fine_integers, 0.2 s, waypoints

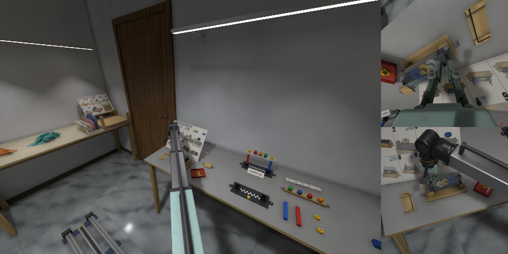R 663 -676 108, 0 0 -100, 89 -47 0, 13. Camera 5 92 771, 49 -77 -40, -84 -54 0
66295,-67565,10814,26876,16232,-32,1299

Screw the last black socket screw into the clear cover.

66319,-67623,10767,15740,27155,-16,1229
